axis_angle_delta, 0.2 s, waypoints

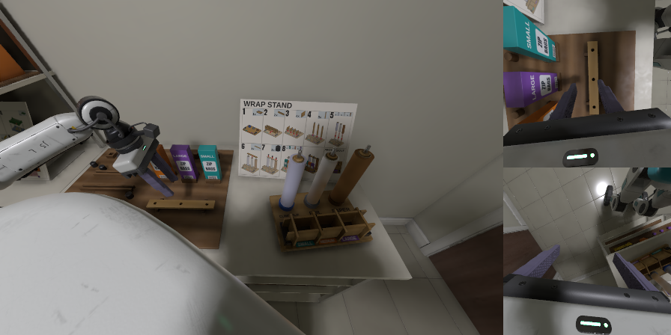R 340 -390 312, 0 0 -100, 0 100 0, 128. L 274 448 108, 16 -19 -97, -78 -63 0, 50. Base. Head 34 45. Camera 137 46 526, 59 39 -71, 56 -83 0

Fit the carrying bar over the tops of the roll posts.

right position: 0.0 0.0 0.0
left position: -2.3 1.2 -3.1; rotation: 0.27 0.20 -0.94 5.0
base: 0.0 0.0 0.0
